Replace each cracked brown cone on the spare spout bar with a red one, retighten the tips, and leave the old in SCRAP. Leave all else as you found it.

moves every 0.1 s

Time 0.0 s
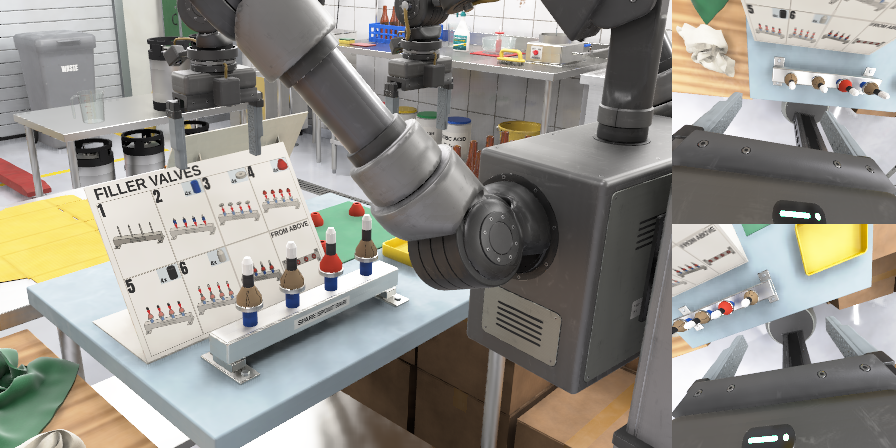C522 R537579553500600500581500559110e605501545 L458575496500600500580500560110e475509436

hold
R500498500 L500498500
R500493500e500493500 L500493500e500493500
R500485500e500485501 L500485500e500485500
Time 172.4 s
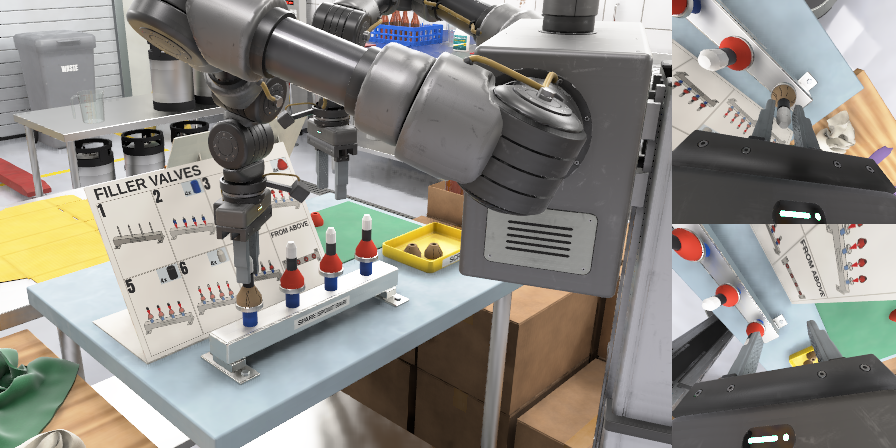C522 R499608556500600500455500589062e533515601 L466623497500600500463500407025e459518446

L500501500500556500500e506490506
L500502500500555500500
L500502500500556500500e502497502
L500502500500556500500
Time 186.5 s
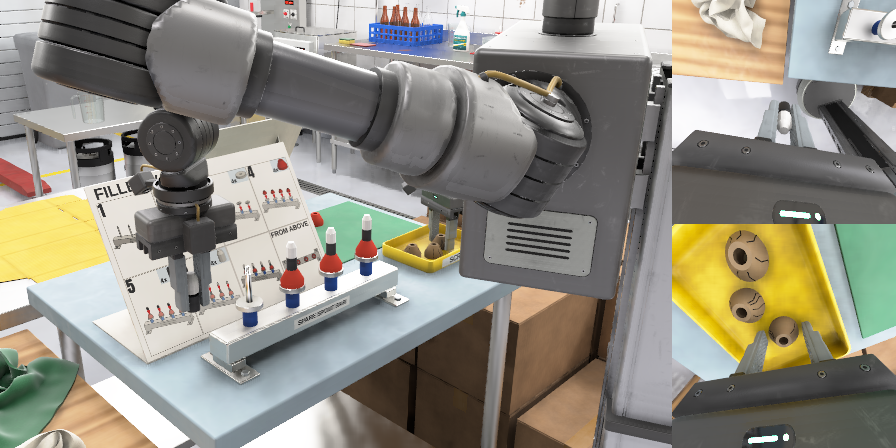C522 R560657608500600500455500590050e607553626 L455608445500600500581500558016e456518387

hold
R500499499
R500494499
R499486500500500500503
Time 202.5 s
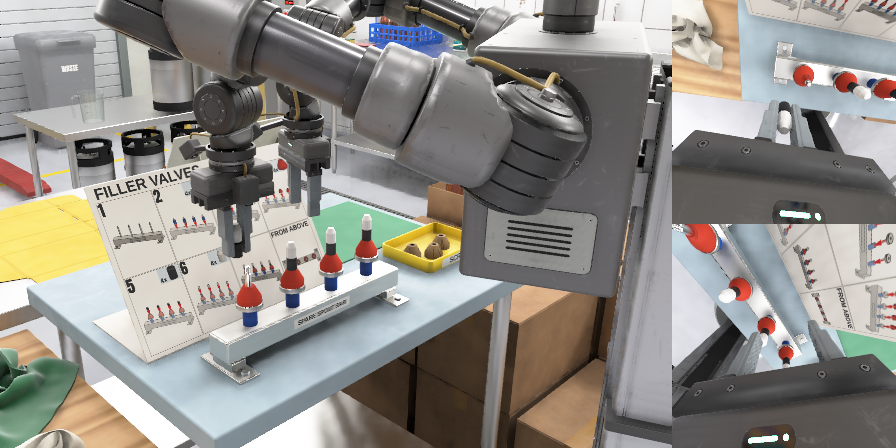C522 R488608537500600500455500589065e518517585 L464608488500600500578500563016e456515432

R524500543 L505509527500494500500
R522500539500500500503 L504513518500492501500
R517500529e525499524 L502515510501491501500
R511500519 L501514504501491500500
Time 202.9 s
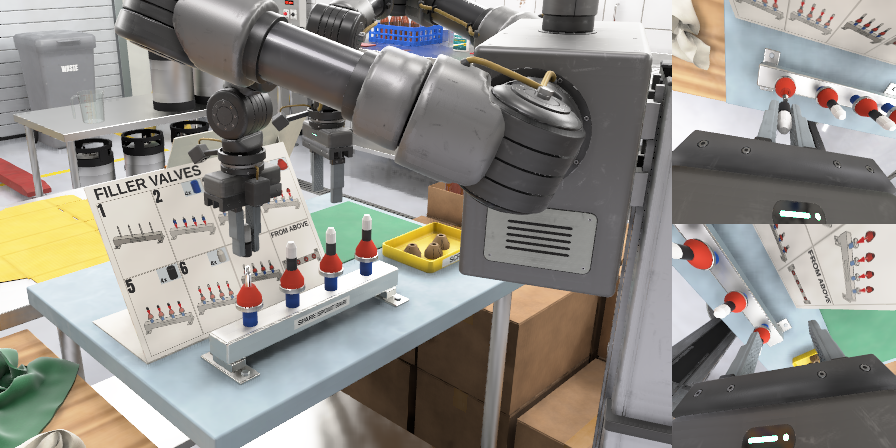C522 R497609554499600499455500589068e531517600 L466613497499600500570501571016e457519441

R505500510500500499494 L500511500501493500500
L499507499500495500500
R500500500
L500501500
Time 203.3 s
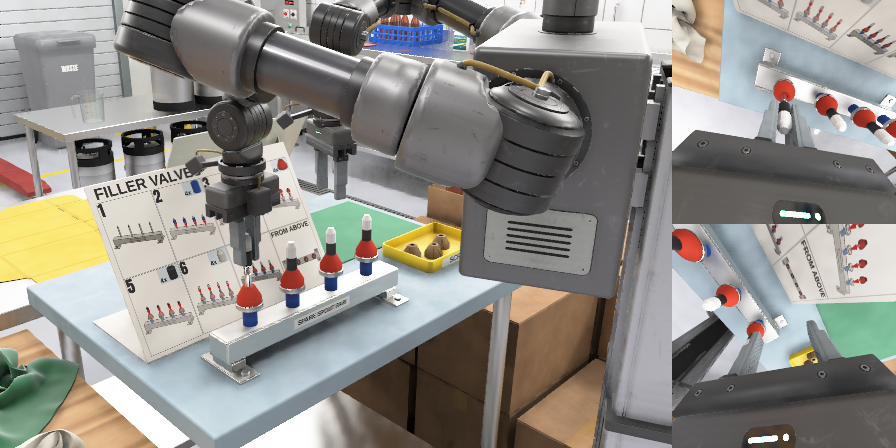C522 R498609556500600499455501589062e533517602 L465616497500600500565500576016e456522441

hold
hold
hold
hold
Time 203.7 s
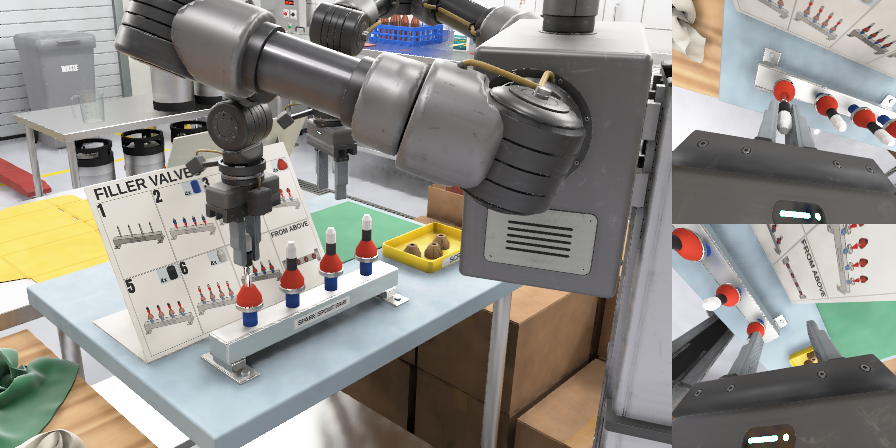C522 R499609556500600499455501589062e533517602 L465616497500600500565500576016e456522441

hold
hold
L501501500
L501503500
L501505500
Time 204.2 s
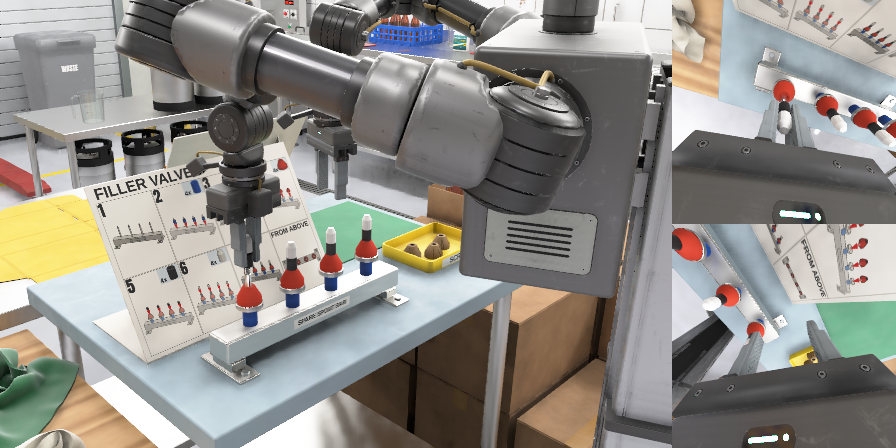C522 R499609556500600499455501589062e533517601 L466617497500600500565500576016e456523442

L500505500
L500505500
L500505500
L501505500
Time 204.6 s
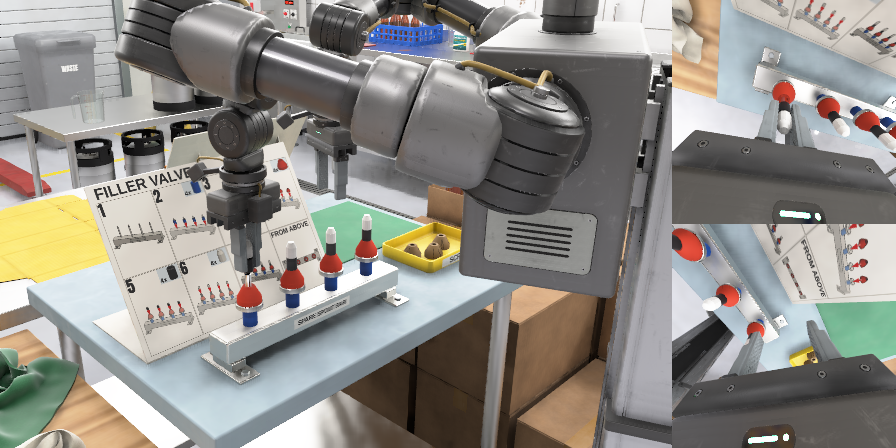C522 R499609556500600499455501589062e533517601 L466619497500600500565500576016e456524442

L500505499
L500505499
L500505500
L500505500
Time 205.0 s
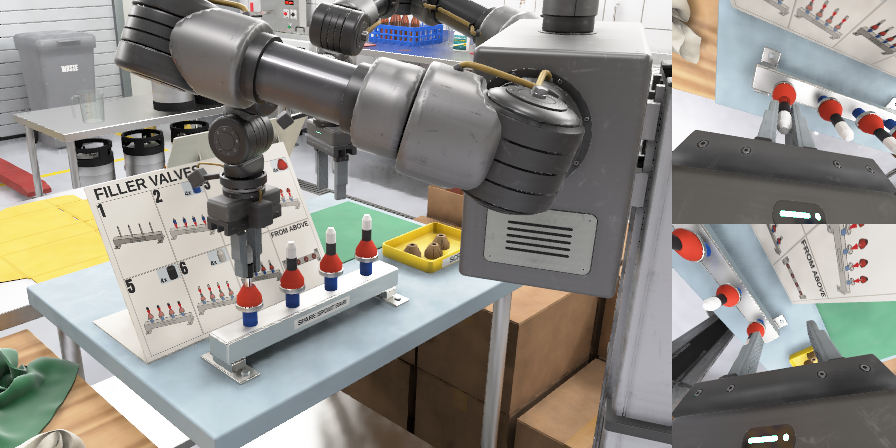C522 R498609556500600499455501589062e533517601 L466621497500600500565500576016e455526442

L500505500
L500505500
L500505500
L500505500e500501501
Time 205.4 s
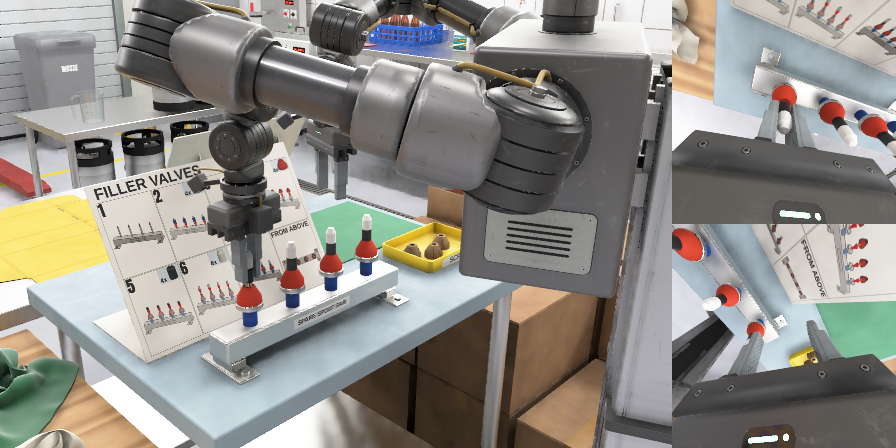C522 R499609556500600499455501589062e533517601 L466623497500600500565500576016e455527443

L500505500e500501501
L500505500e500501501
L501505500
L501504500
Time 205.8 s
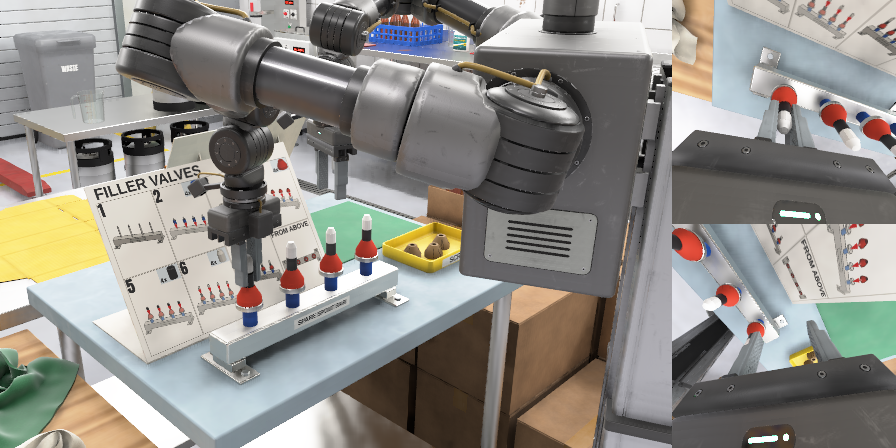C522 R499609556500600499455501589062e533517601 L466625497500600500565500576016e455528443

L500500500
hold
hold
hold
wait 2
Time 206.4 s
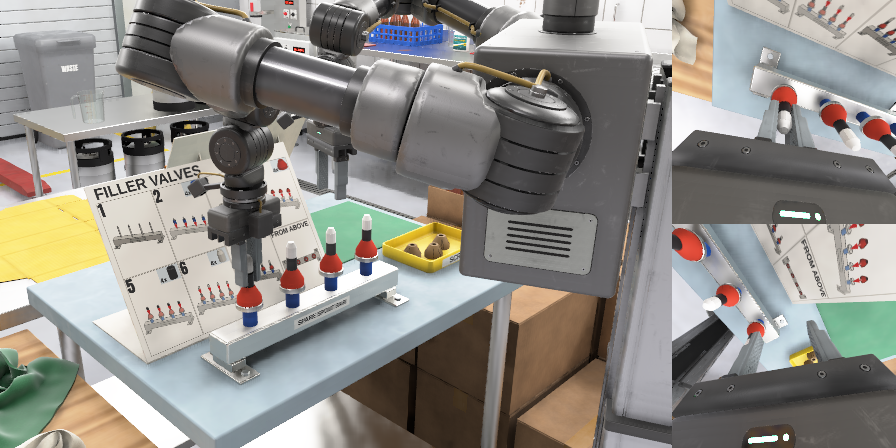C522 R499609556500600499455501589062e533517601 L466625497500600500565500576016e455528443

L501500500500509500506
L501500500500521500500
L501500500500537500500
L501500500500549500500e504490504
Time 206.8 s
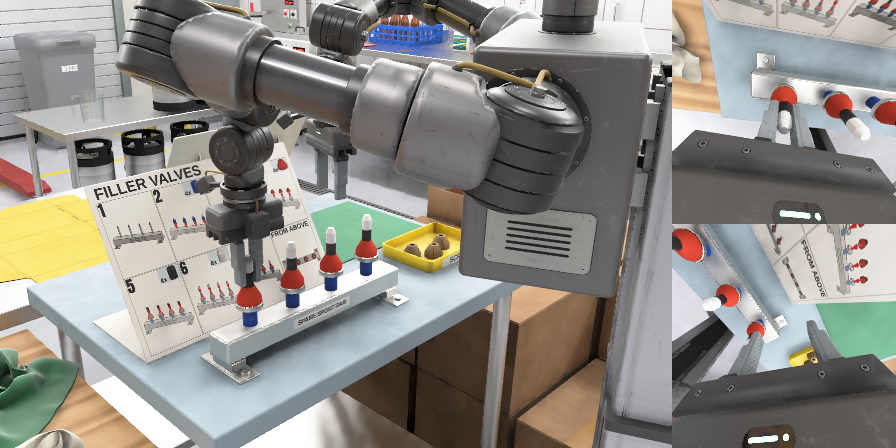C522 R498609556500600499455501589062e533517601 L466625497500600500579500562017e456527443

L500500500500556500500
L500500500500557501500
L500500500500557501500e505490505
L500500500499556500500
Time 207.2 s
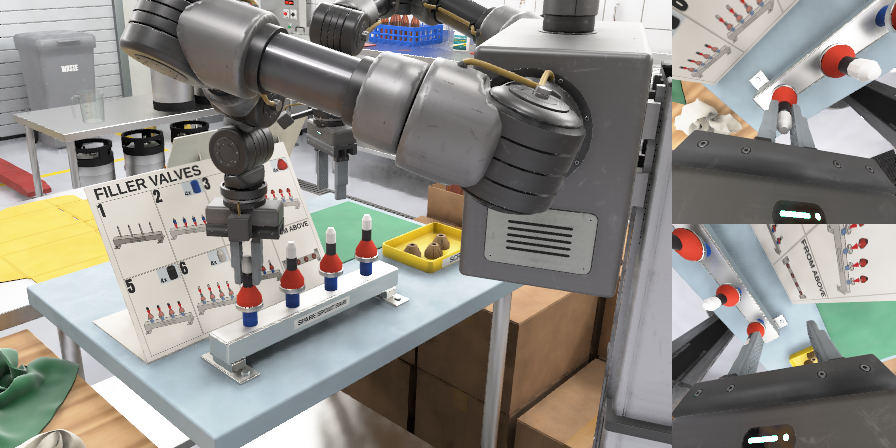C522 R499609556500600499455501589062e533517602 L466625497500600501597500478017e457522445

L500500500499557500500e507487507
L500500500500557501500
L500500500500556501500
L500500500500557501500e507489506
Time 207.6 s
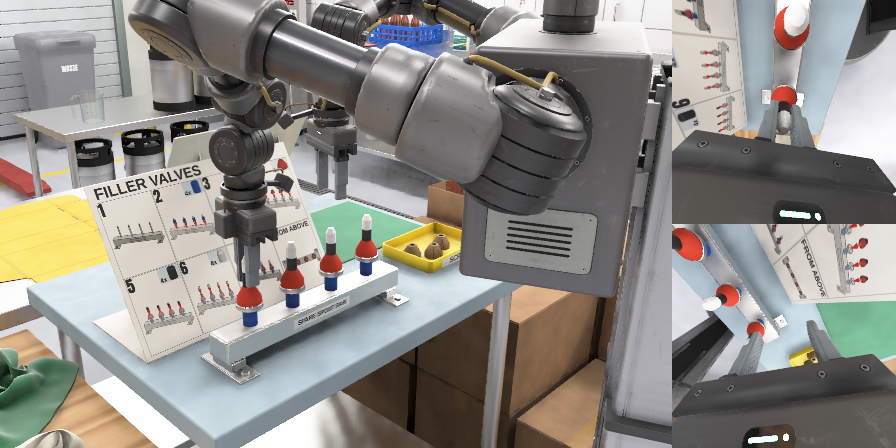C522 R499609556500600499455501589062e533517601 L466625497500600500550500414017e460518447

L500500500500557500500e503495503
L500500500499556501500
L500500500500556501500e499501499
L500500500500556500500
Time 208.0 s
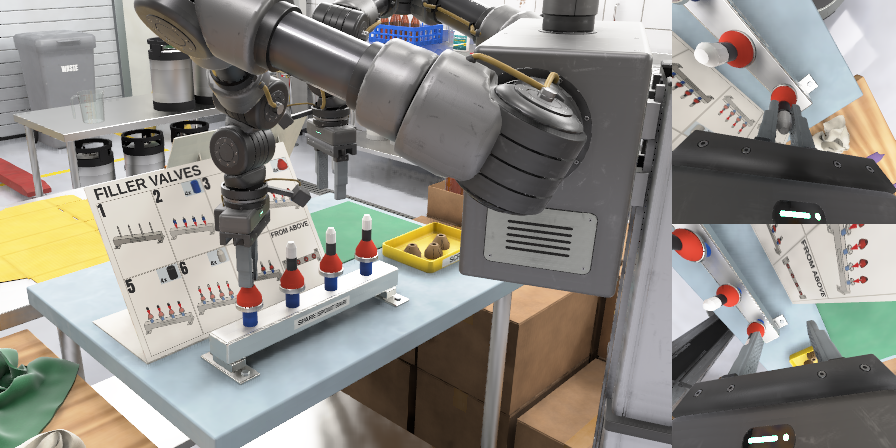C522 R498609556500600499455501589062e533517601 L466625497499600500481500402017e461516448

L500500500499556500500e500501500
L500500500499557500500e499503500
L500500500500557500500
L500500500500557500500e499501499
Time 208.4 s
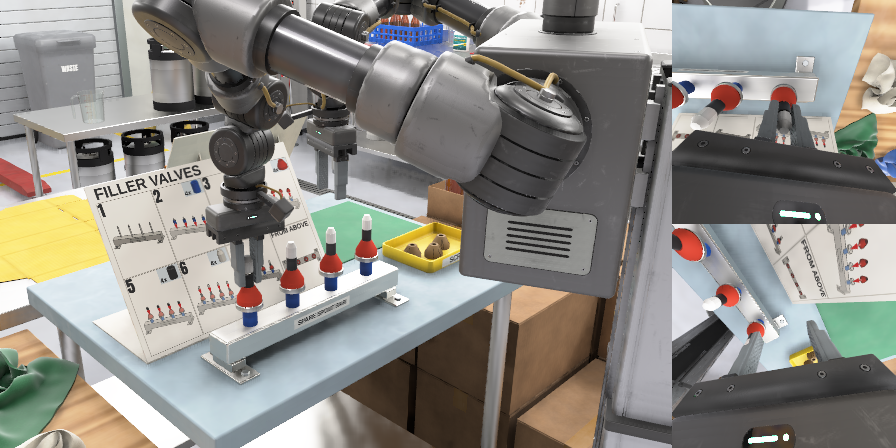C522 R498609556500600499455501589062e533517601 L466625497500600500410500455017e461516448

L500500500500557500500
L500500500499557500500e500501501
L500500500499557501500e500501501
L500500500500557500500
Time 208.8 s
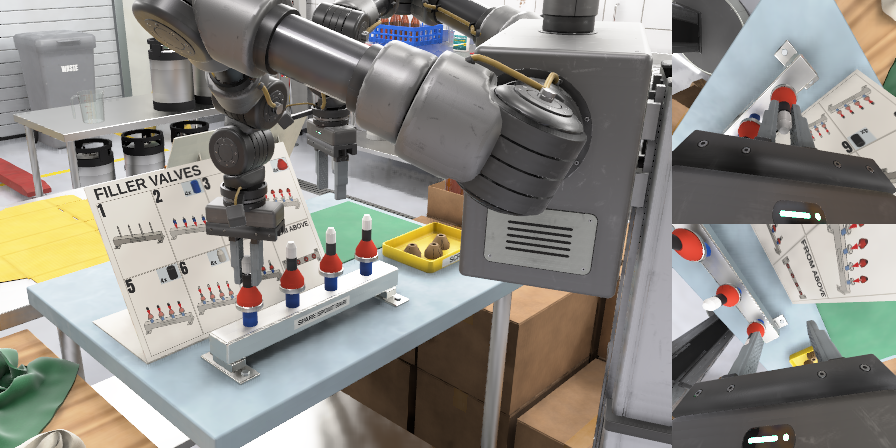C522 R499609556500600499455501589062e533517601 L466625497499600500406499535017e461517448

L501500500500557500500e500501500
L501501500500557500500
L501501500500556500500e499503500
L500501500499557501500
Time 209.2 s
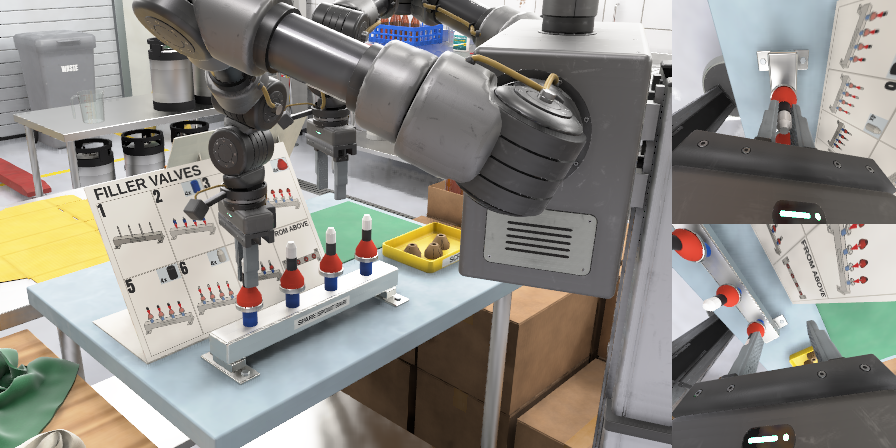C522 R498609556500600499455501589062e533517601 L466625497500600500461499592017e461516448

L500501500499557500500
L500501500500553500500
L501501500500534500500
L500501500500514500500
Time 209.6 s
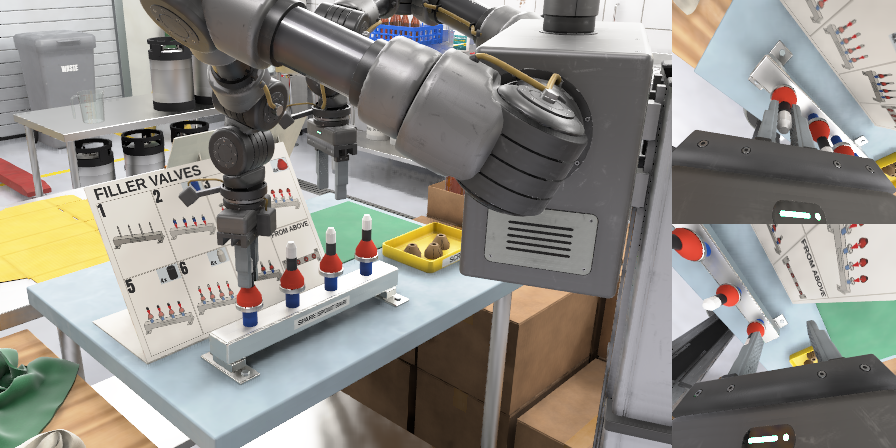C522 R499609556500600499455501589062e533517601 L466625497499600500529500596017e462514450

hold
hold
L501501500500477500514
L501500500500454500509
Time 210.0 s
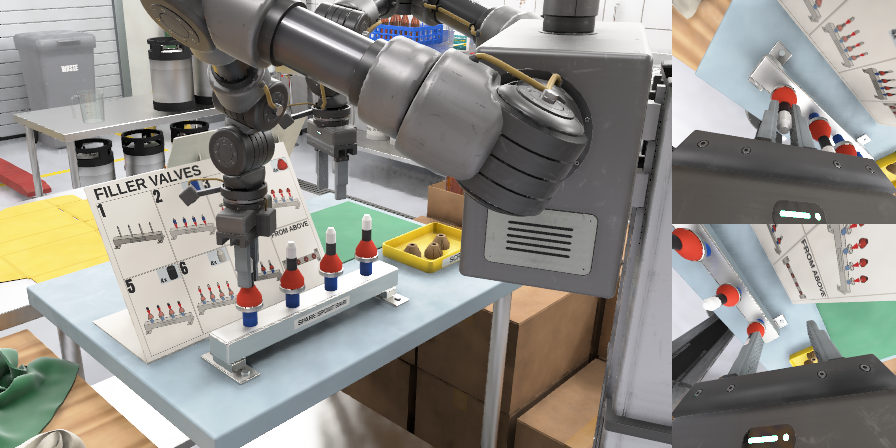C522 R499609556500600499455501589062e533517601 L466625497499600500521500598019e462515449

L500500500500442500500
L499498500500441500500
L500498500501441500500
L500498500501442500500
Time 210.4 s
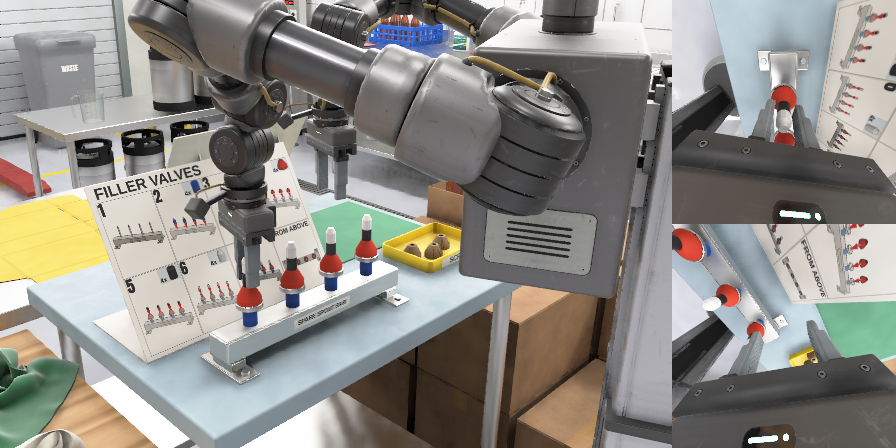C522 R498609556500600499455501589062e533517601 L466625497499600500442500581026e459519447

L500498499500442500500
L500497500500442500500e496507496
L500497500500442500500
L501498500501442500500
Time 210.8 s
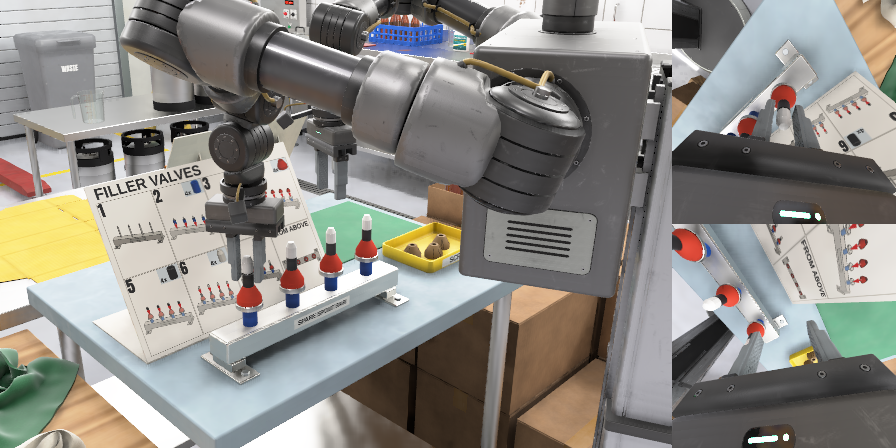C522 R498609556500600499455501589062e533517602 L466624497500600500402500522026e457523444

L501498500500442500500
L500498500500442500500
L500498500500442500500e497507497
L500498500500442500500
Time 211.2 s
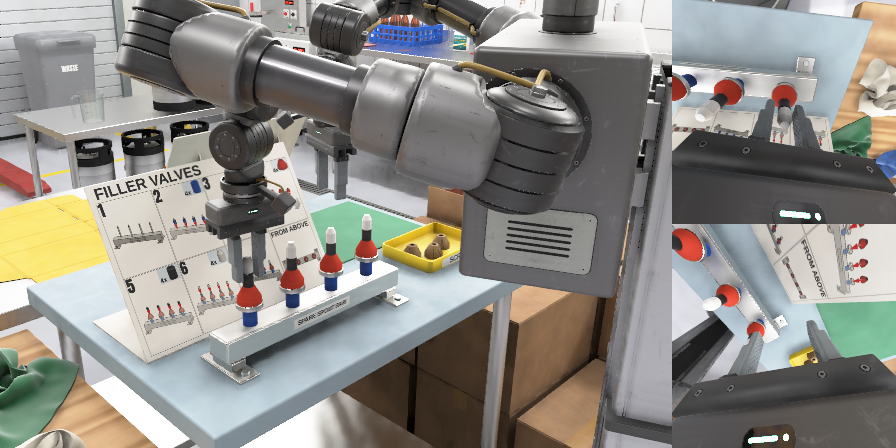C522 R498609556500600499455501589062e533517601 L466623497500600500425500434026e455527443

L500497500500442500500
L500498499500442500500e500501500
L500498499500442500500e501496500
L501498500500442500500
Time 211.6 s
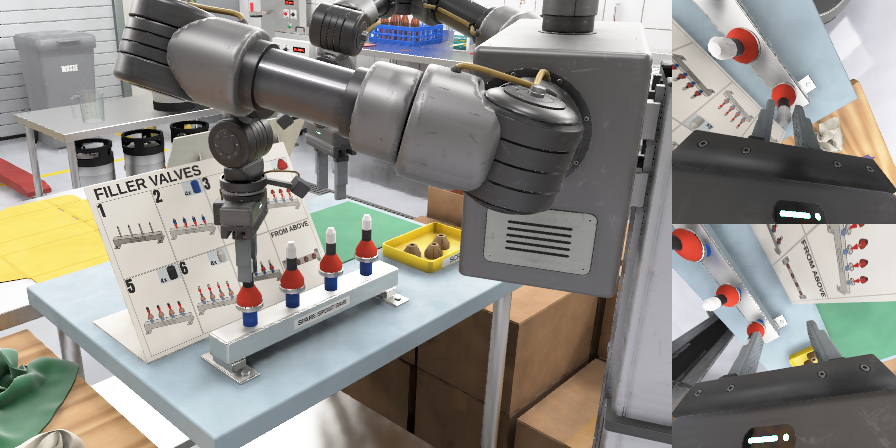C522 R498609556500600499455501589062e533517601 L466622497500600500487500401026e455528442

L501497501501441500500e500499499
L500498500500442500500e501495500
L500497499500442500500
L500497500500442500500e501496500
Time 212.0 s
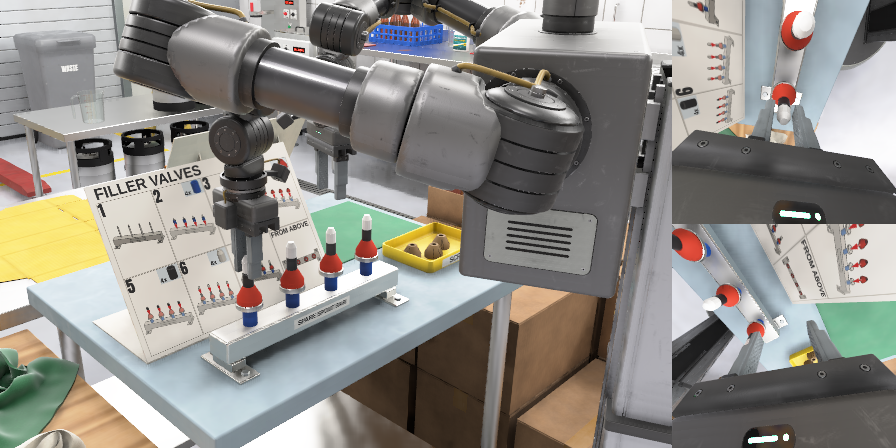C522 R498609556500600499455501589062e533517601 L466621497500600500566500424026e455528442

L500498500500442500500e501495500
L500498500500450500485
L501499500500488500500
L500500500500530500500
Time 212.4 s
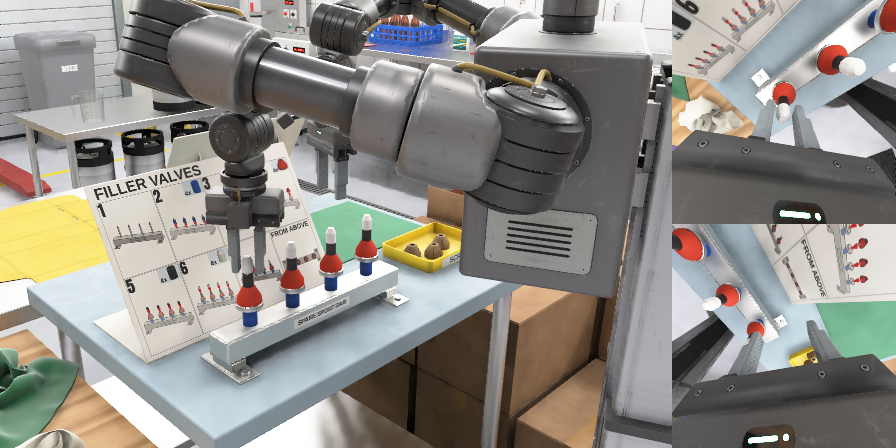C522 R499609556500600499455501589062e533517601 L466620497499600500599501483023e455528442

L500500500500554500500e503489501
L500500500500558500500
L500500500500558500500
L500500500500558500500
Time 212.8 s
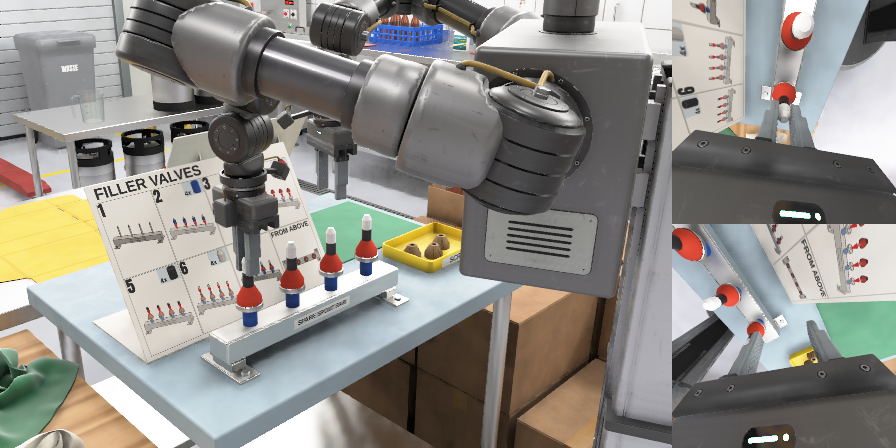C522 R499609556500600499455501589062e533517601 L466620497500600500557500418016e456524442

L500500500500558500500e506487505
L500500500500557501500
L500500500500558501500
L500500500500558501500
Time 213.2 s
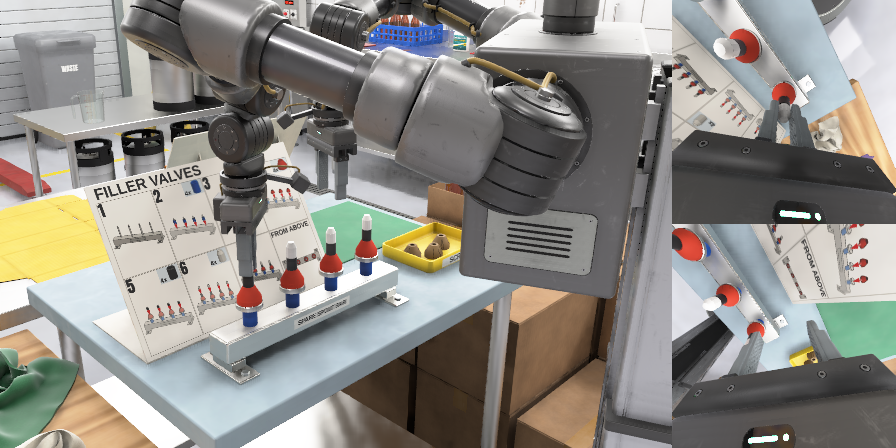C522 R499609556500600499455501589062e533517601 L466620497500600500488500401016e458519444

L500500500499558500500e506489506
L500500500499558500500
L500500500500558500500
L500500500500558501500e508488506
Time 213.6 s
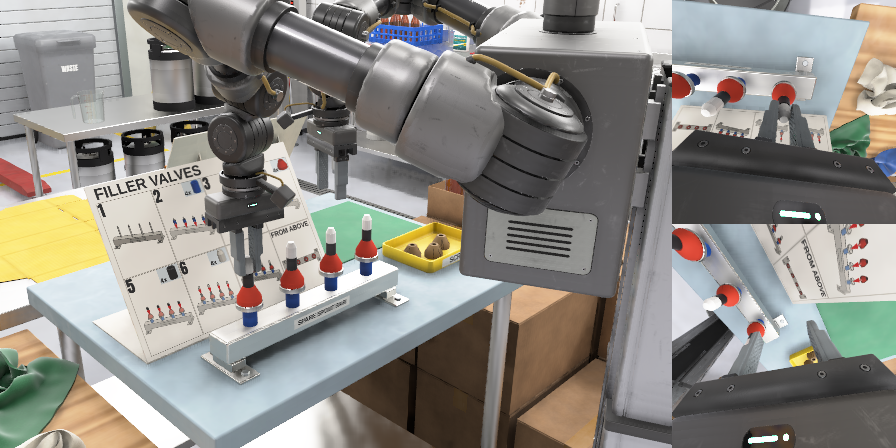C522 R499609556500600499455501589062e533517601 L466621497500600500413500451016e460515446

L500500500500558501500
L500500501500558500500e503496503
L500500501499558500500
L500500501500558501500e500500501
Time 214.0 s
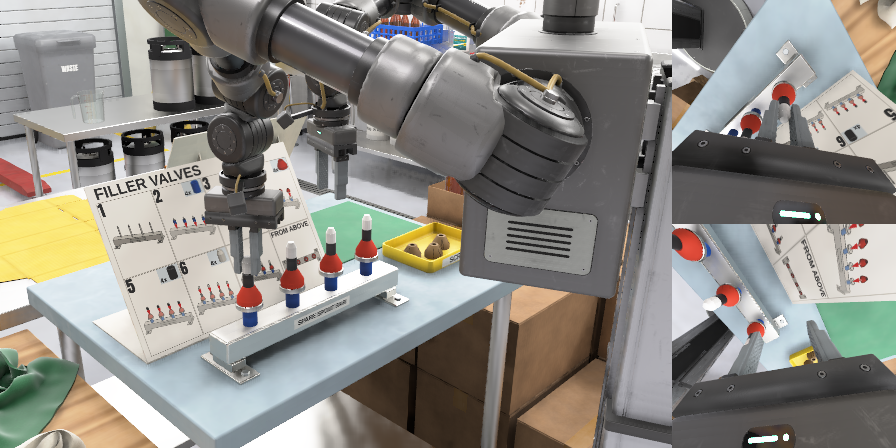C522 R498608556500600499455501589062e533517601 L466621497500600500405500532016e462512447

L501500501500558501500e499501499
L501500500500558500500
L501500500500558500500e500500500
L501500500500558500500
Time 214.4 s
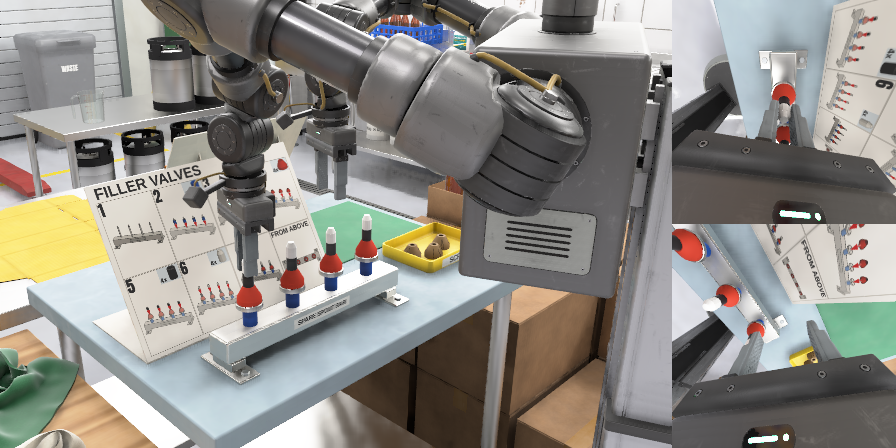C522 R498609556500600499455501589062e533517601 L466621497500600500460500592016e462512447

L501500500500558500500
L501500500500555500500
L501500500500535501500
L501499500500514501500
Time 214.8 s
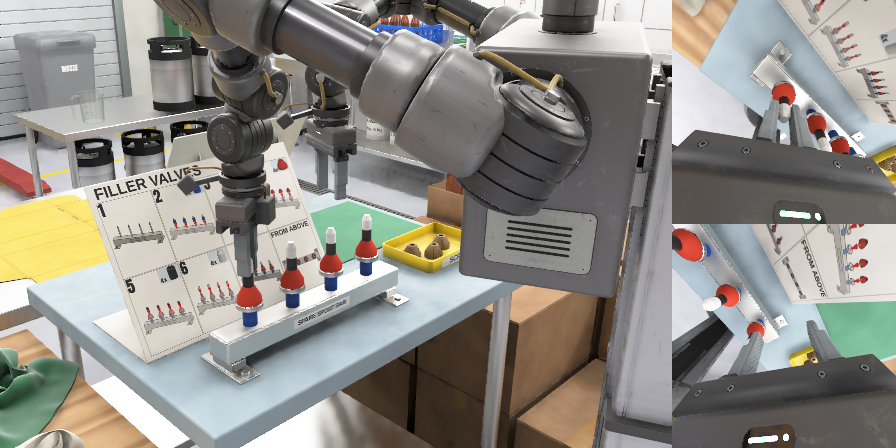C522 R498609556500600499455501589062e533517601 L466621497500600500529500596016e464510449

hold
hold
L501499500500477500515
L501499500500453500510
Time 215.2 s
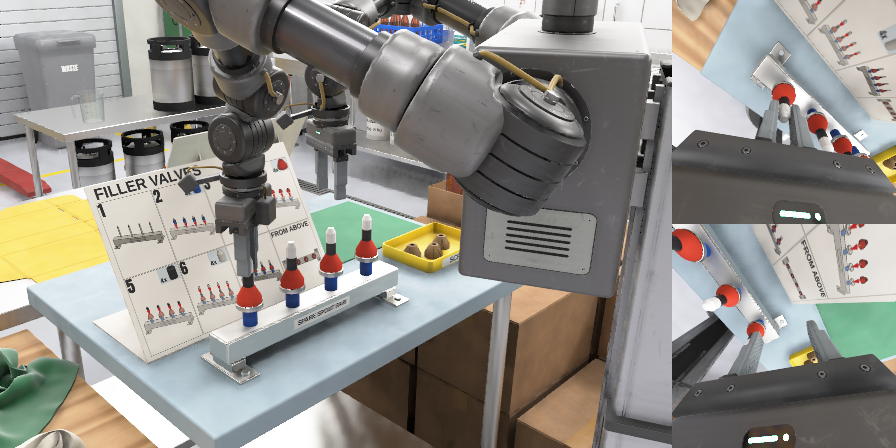C522 R498609556500600499455501589062e533517601 L466621497499600500521500598016e464510449

L501499500500442500500
L500500500500441500500
L500500500500441500500
L499500500501442500500
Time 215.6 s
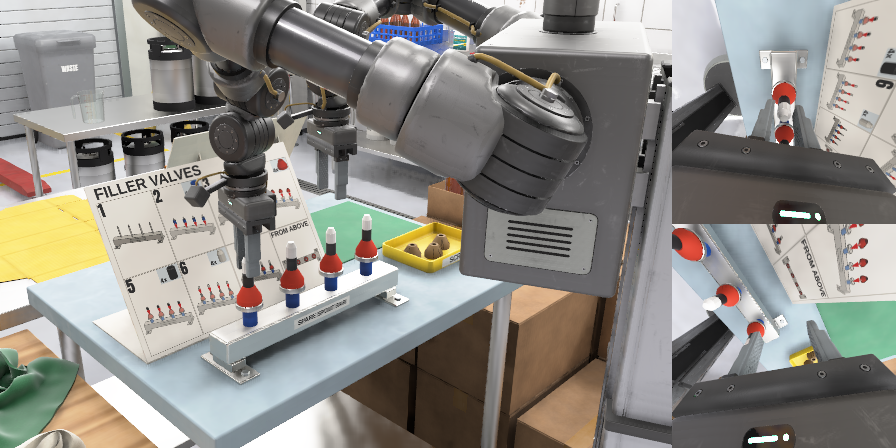C522 R499609556500600499455501589062e533517601 L466620497499600500441500581026e461515446

L499500499501442500500e494509494
L500500499500442500500
L501500500500443500500
L500500500500443500500
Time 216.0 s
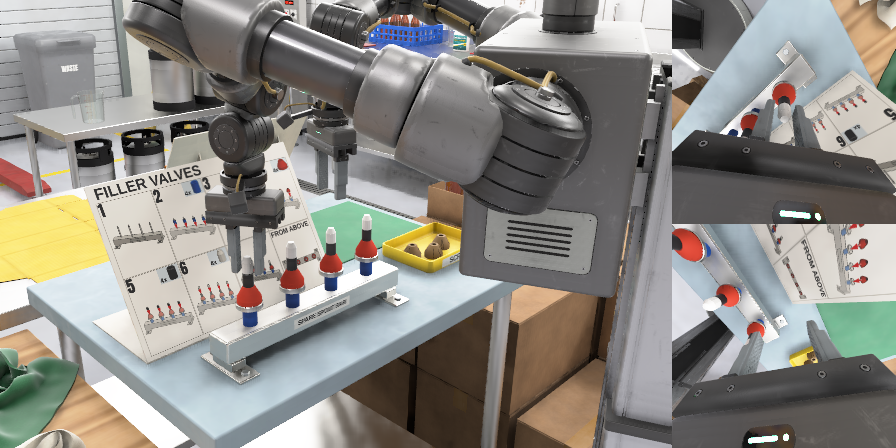C522 R499609556500600499455501589062e533517602 L466620497500600500401500512026e458519444

L500500500501442500500
L500500500501442500500e496509496
L500500500500441500500
L500499500500442500500
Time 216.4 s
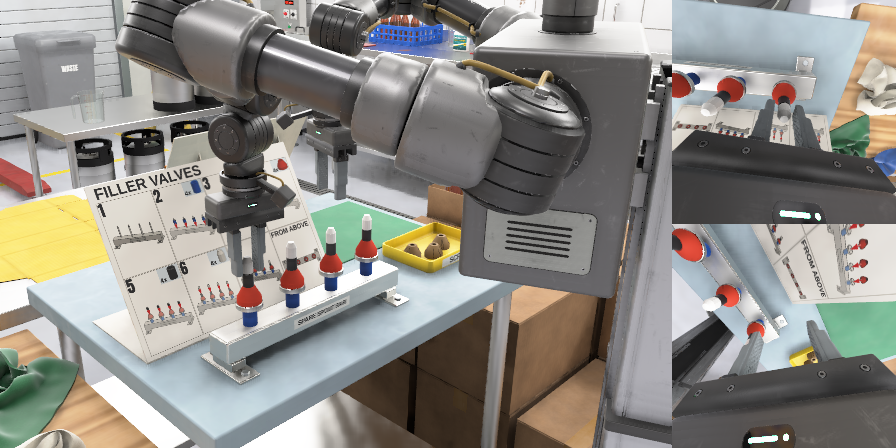C522 R498609556500600499455501589062e533517601 L466621497500600500419500442026e456524443

L501499500500443500500
L501500499500443500500
L500500500500442500500e498506499
L500501500500442500500e501497501
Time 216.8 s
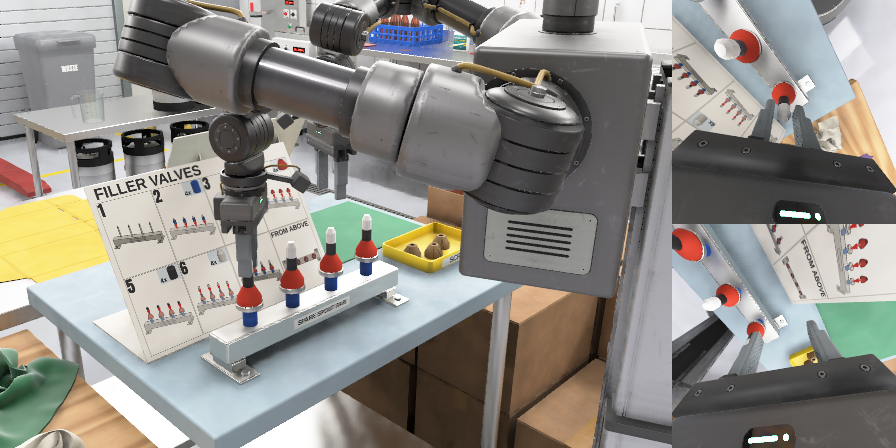C522 R498609556500600499455501589062e533517601 L466620497500600500498500400026e455528441

L500500500500442500500
L500500500500442500500e499502499
L500500500500441500500e500499500
L500500500500443500500e500498500
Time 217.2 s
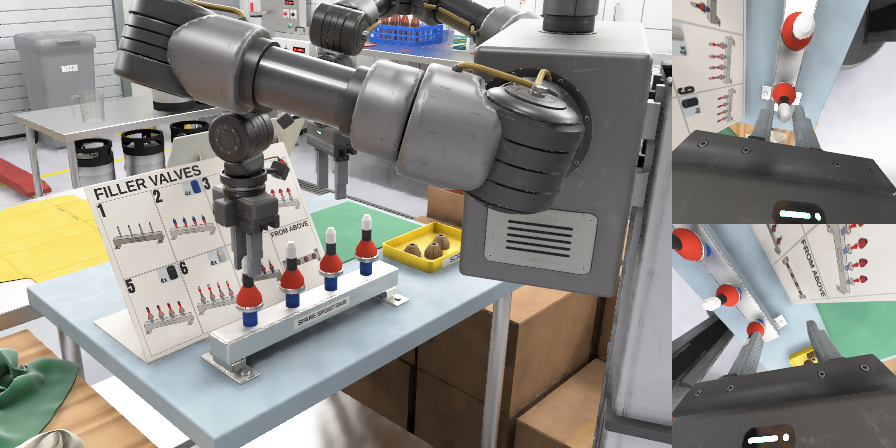C522 R499609556500600499455501589062e533517601 L466620497500600500573500432026e455527442

L500500500500443500500e501497501
L500500500501449500485e501496500
L500499500500488500500
L501499500500530500500
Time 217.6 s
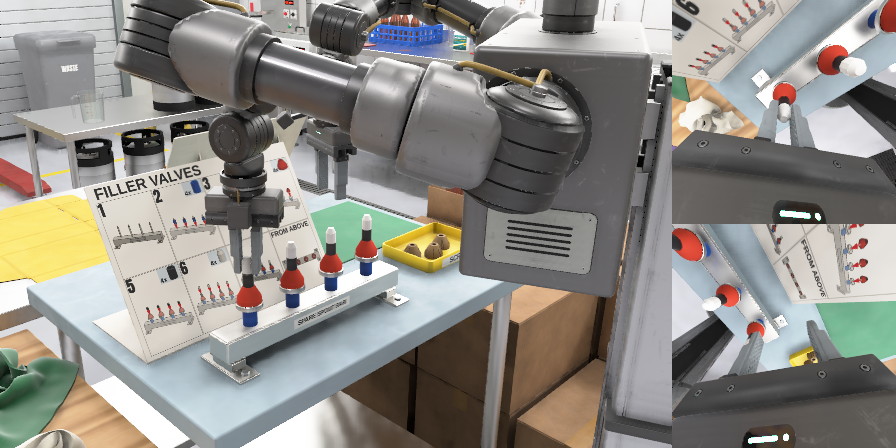C522 R499609556500600499455501589062e533517602 L466620497499600500599501483016e455526442

L500499500500553500500e504489502
L500499500500559500500
L500499500500559500500
L500499500500558500500e505488504
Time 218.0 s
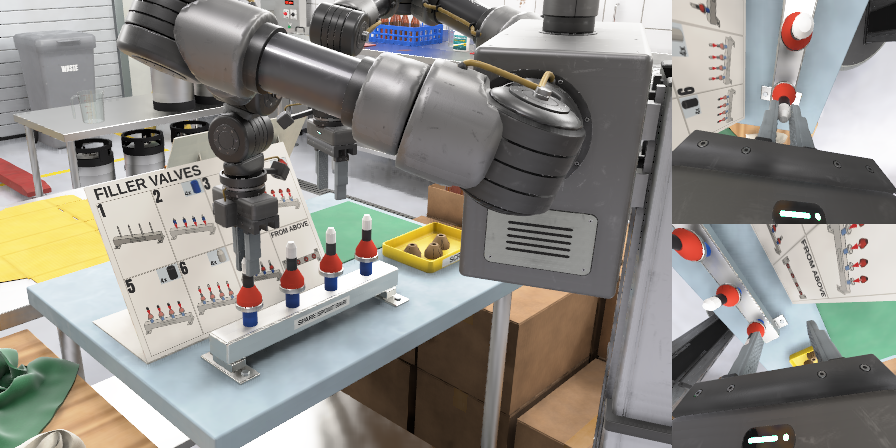C522 R499609556500600499455501589062e533517601 L466620497500600500557500418016e457522443

L500499500500558501500
L500499500500558501500
L500499500500558500500
L500499500499559500500e507487506
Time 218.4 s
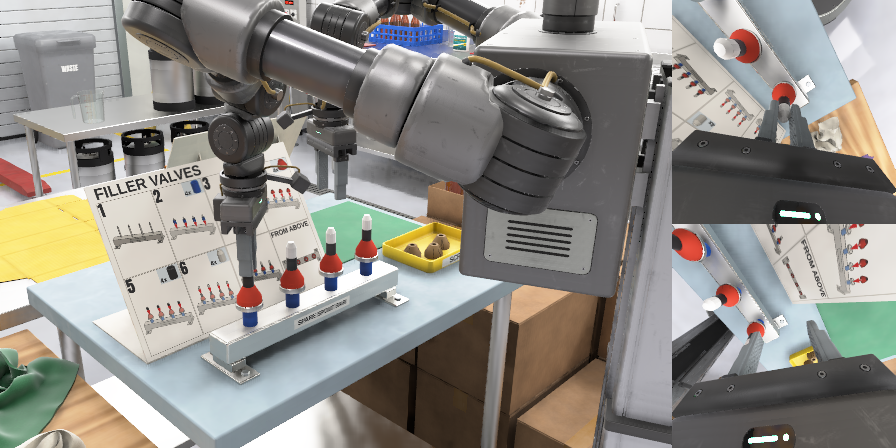C522 R499609556500600499455501589062e533517602 L466621497500600500477500403016e459518444

L500499500500558501500
L500499500500558501500
L500499500500558500500e508488506
L500499501499558500500
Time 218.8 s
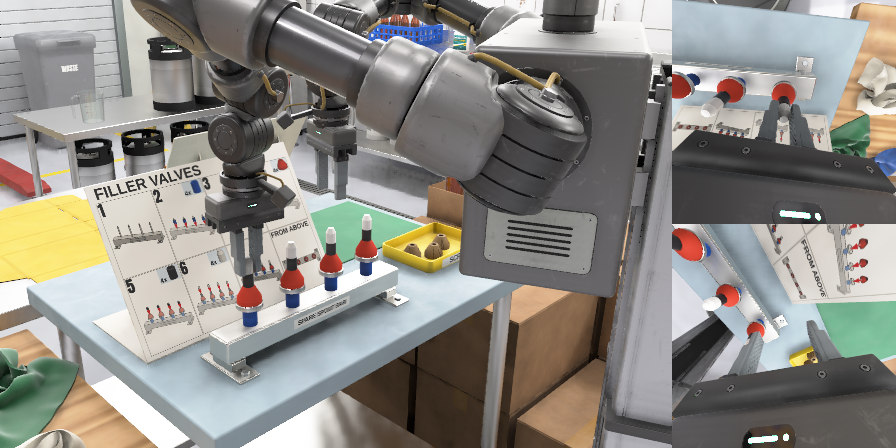C522 R498609556500600499455501589062e533517601 L466621497500600500413500451016e462513447

L500499501499558501500e503497503
L500499501500558500500
L500499501500558500500e498502498
L501499501500558500500
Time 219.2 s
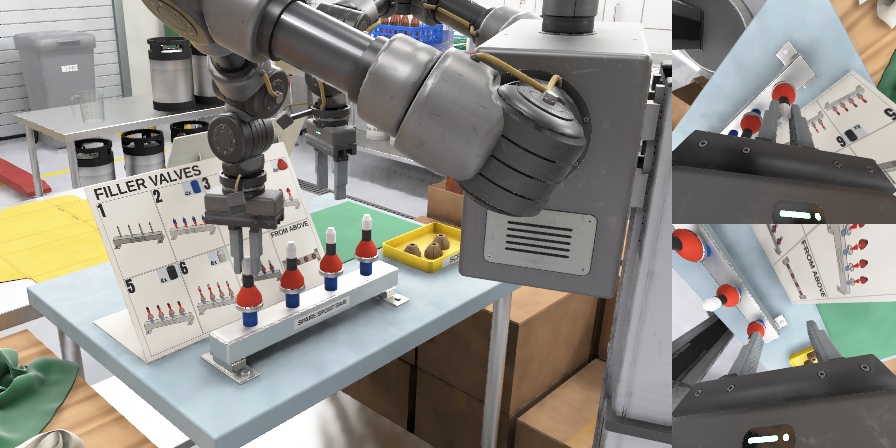C522 R498609556500600499455501589062e533517601 L466621497500600500405500533016e462512447

L501499501500557500500e499501499
L501499501500558500500
L501499501500559500500
L501499500500558500500
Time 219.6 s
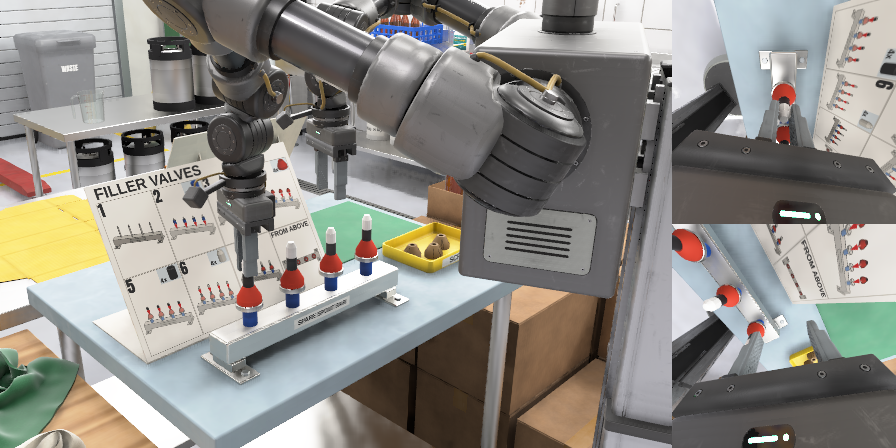C522 R498609556500600499455501589062e533517601 L466621497500600500451500587016e463511448

L501499500500558500500
L501499500500554500500
L501499500500536501500
hold
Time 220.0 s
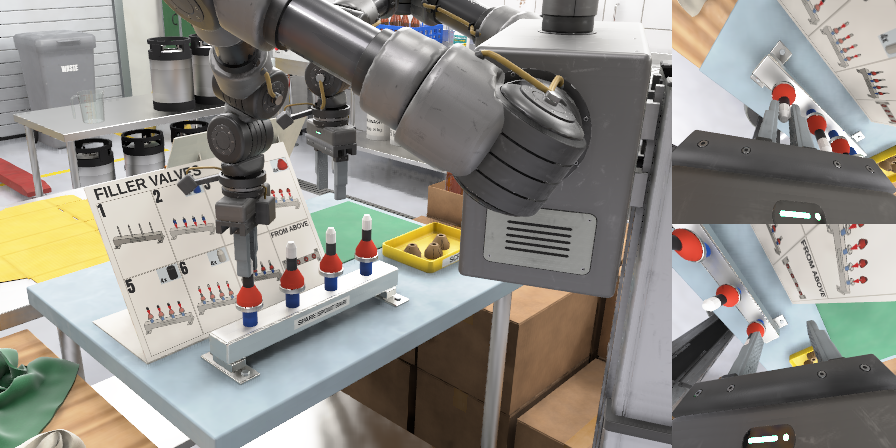C522 R498609556500600499455501589062e533517601 L466621497500600500530500596016e465508450

L501499500500502500500
hold
hold
L501499500500477500515
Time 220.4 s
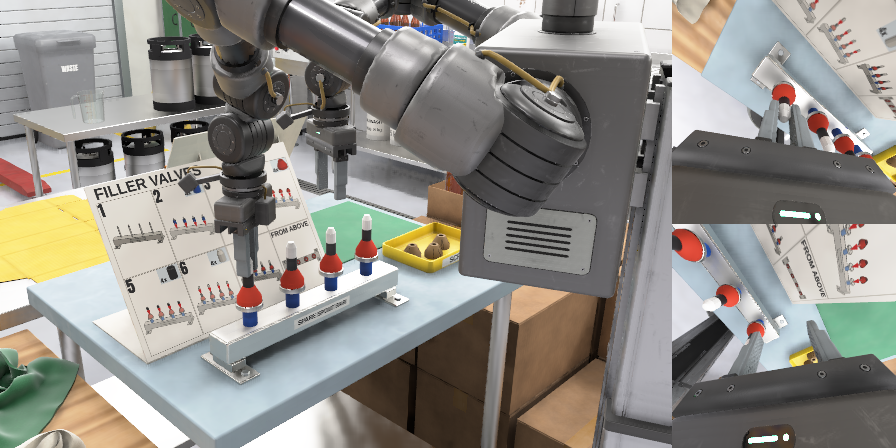C522 R498609556500600499455501589062e533517601 L466621497499600500530500596016e466508450

L501499500500455500510
L500499500500445500500
L500500499500444500500
L500500499501445500500
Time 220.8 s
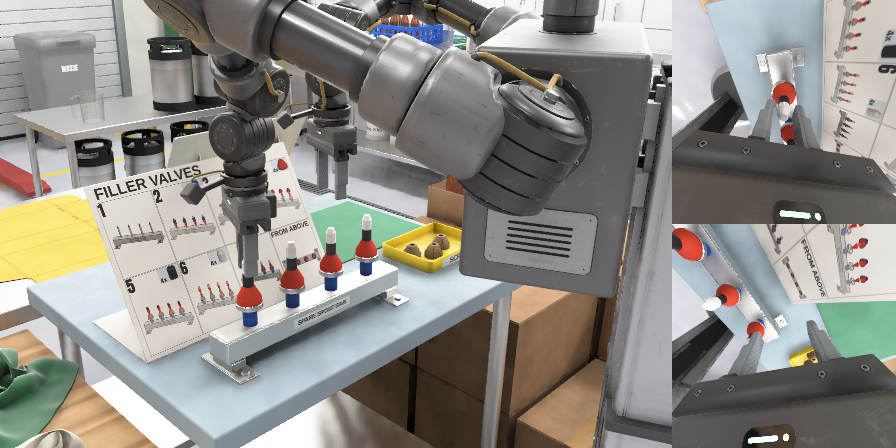C522 R499609556500600499455501589062e533517601 L466620497499600500454500589026e463512448

L500500500501444500500
L500500500500444500500e495509497
L500500500500445500500
L500500500500445500500
